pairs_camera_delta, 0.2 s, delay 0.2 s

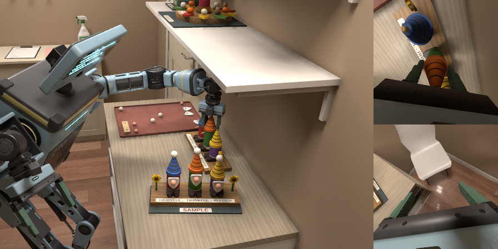R -342 233 909, 46 87 16, -48 40 -78, 110. L 109 11 1637, -4 88 48, 93 21 -30, 57. Base. Camera 920, 5 -88 -48

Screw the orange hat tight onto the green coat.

R: position x=+0 y=+0 z=+0 | L: position x=+0 y=+0 z=+0 rotation rx=-2.4 ry=+45.2 rz=+24.4 grip=-5 | base forward=+0 left=+0 turn_left=+0.0
